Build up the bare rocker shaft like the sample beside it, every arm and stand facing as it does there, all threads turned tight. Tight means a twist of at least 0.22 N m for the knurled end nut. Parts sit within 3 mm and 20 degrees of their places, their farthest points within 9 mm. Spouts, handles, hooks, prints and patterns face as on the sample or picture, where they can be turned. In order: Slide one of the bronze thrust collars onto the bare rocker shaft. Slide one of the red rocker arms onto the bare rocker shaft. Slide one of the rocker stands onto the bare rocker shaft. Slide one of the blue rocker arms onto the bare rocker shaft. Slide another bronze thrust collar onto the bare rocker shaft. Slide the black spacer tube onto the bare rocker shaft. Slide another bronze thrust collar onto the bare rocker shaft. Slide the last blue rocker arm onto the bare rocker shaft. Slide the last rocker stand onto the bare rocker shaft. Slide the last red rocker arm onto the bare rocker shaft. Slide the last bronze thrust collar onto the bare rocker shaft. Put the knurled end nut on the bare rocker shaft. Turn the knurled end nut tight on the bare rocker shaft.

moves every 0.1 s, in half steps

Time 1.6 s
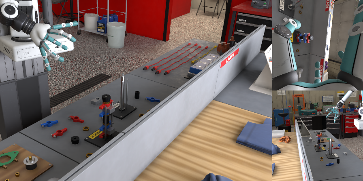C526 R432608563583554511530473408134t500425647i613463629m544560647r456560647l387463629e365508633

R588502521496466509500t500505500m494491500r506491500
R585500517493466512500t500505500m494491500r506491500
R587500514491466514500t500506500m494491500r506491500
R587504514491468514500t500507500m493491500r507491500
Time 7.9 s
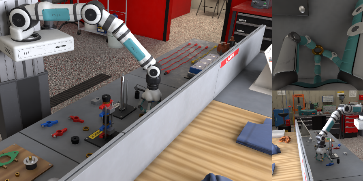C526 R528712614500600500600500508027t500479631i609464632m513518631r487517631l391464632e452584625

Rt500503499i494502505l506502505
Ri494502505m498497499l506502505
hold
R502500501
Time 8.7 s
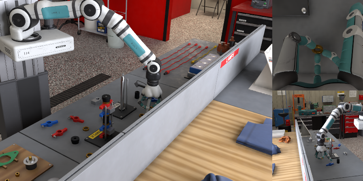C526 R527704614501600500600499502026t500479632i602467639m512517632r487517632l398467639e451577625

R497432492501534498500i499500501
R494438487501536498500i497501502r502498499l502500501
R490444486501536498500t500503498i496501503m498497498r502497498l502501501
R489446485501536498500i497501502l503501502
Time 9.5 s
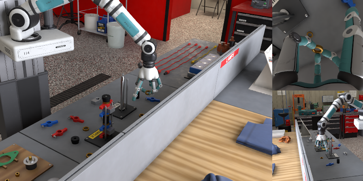C526 R522679609505600499586495449026t500479632i597469642m512517632r488517632l406469643e441553623

R482456491502536501500i496501502l502501501
R479456492500536500500i495502503
R478456496501536498500
R475456499503536499500i497501502l502501501
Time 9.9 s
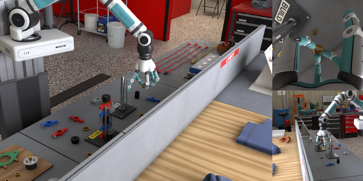C526 R517668607506600499569495428026t500479632i592470644m512517632r488517632l407470644e435544623

R472458500503536499500
R467458503502536501500
R461460507502536501500l502500501
R455464511502536501500i501500499
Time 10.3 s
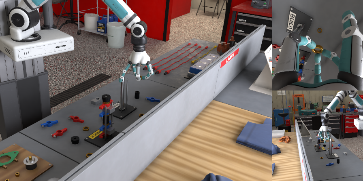C526 R509658608506600499546496411026t500479632i591470645m512517632r488517632l409471645e427534625

R447470516503536503500
R442480519504534506500
R439494520503532508500i498500500
R449504515501524509500
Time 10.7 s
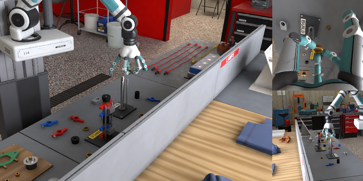C526 R495653612503600500521499402026t500479632i591470644m512517632r488517632l410471645e418526627

R465508508502516507500
R482506504500510504500
R494504500
R500502500501500503500
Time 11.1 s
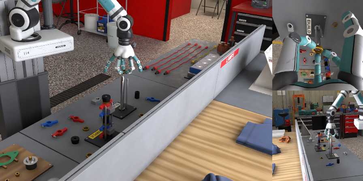C526 R489654613500600499513499401026t500479632i589471645m512517632r488517632l410471645e416525627

hold
R504502500
Ri505499497l498500499
Rl505502502
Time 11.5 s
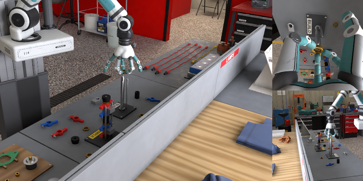C526 R489654613499600500513500401026t500479632i590470644m512517632r488517632l410471645e416525627

Ri505499497
Ri505498497
Ri505498497l505502502
Ri505498497l505502502
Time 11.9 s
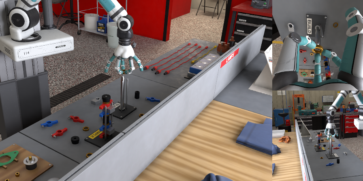C526 R489654613499600500513500401026t500479632i597468640m512517632r488517632l415473647e416525627

Ri505499497l505502502
Ri505499497l505501502
Ri505499497l505501502
Ri505498497l505501502
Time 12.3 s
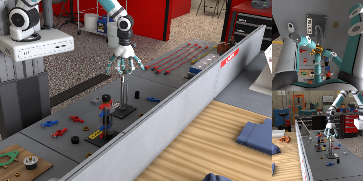C526 R489654613499600500513500401026t500479632i602467637m512517632r488517632l421474650e416525627

hold
hold
R502510501i503499497l520506504
R502520501
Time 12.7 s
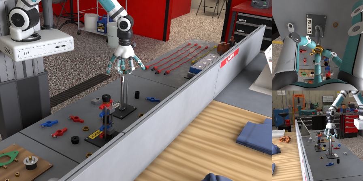C526 R489655613500600500513500401026t500479632i606465634m512517632r488517632l428476652e416525627

R502524501l520507503
R503524499l520507500
R504524500l520507499
R504524500l519506498
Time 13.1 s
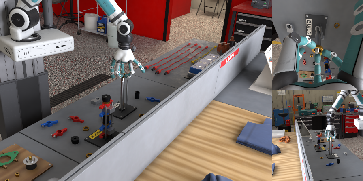C526 R489660613499600500513500401026t500479632i608465632m512517632r488517632l455485654e419527627

R502522501
R504520501l519506495
R504518500l518506494
R504516500l518506493
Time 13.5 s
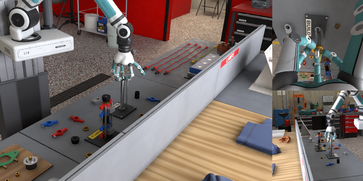C526 R489663613499600500513500401026t500479632i608465632m512516631r486517632l475492650e421529626

R504514500l517506492
Rl517505491
Rl517505491
hold
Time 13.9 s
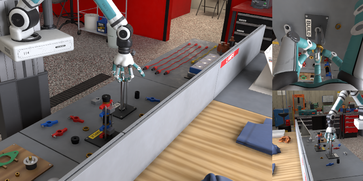C526 R489665613499600500513500401025t500481631i608465632m513516632r488517631l482494647e422529626

Rt500495501m504506498r495506498l504501499
Rt500479505l506501498
Rt500478506m505506498r495506498l508502497
Rt500478504m509512507r496506497l509502497
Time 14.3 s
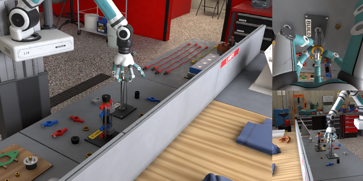C526 R489665613499600500513500401044t500464635i608465632m516521630r484522629l483495647e422529626

Rt500494501m509512506r496506497l510503496
Rt500497503m509513505r494509502l510503495
Rt500494507m509514504r491512506l509503494
Rt500492507m510514503r491512505l508503494
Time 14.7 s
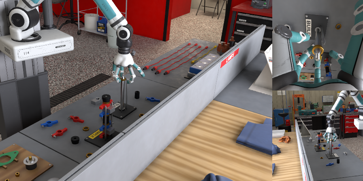C526 R489665613499600500513500401071t500454640i608465632m527536637r477531630l485495647e422529626

R506500500m510514502r493510504l507502495
Rm510514501r494508504l506502495
Rm510515500r496506504l506502496
Rm510514499r497505503l506502497
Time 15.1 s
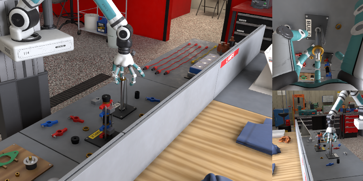C526 R489665614499600500513500401098t500448644i608465632m539553639r469542636l485495646e422529626

Rm508511499r497505503l506502498
R505500498499500497500m507509500r497505503l506501499
R505500498498500493500m505507500r497504502l506501499
R503502499498500489500m504506500
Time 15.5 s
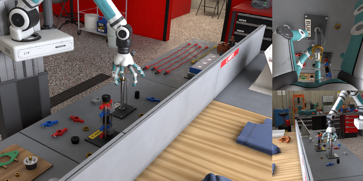C526 R489665613502600500513499401113t500448644i608465632m548566639r465548639l484494647e421529626

R500506500496500482500m504506500l506502498
R500508500495500474500m504505500l506502497
R498510499495500468500m504505500l505503496
R497512501494500466500m504505499l504503496
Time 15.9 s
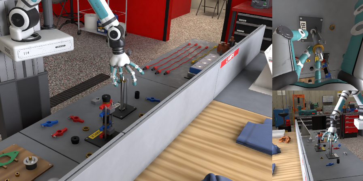C526 R488666613519598496512494401119t500448644i608465632m553573639r465549639l486495647e416525627

R497512501493500463500m504505499l502502497
R499514502493500463500m504505499l500501498
R498516499493500463500m504505499l499500500
R497518501494500464500m504505499l498498502
